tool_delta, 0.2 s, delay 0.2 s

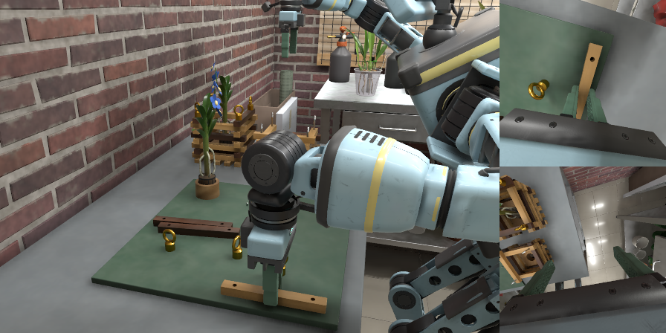R 125 146 1373, 0 100 0, 29 0 96, 110. L 35 403 517, 1 100 0, -27 0 -96, 17. Base. Camera 433, 0 36 93, 100 0 0

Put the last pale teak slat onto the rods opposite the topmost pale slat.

R500500500 L486451445500500531483 B500500500
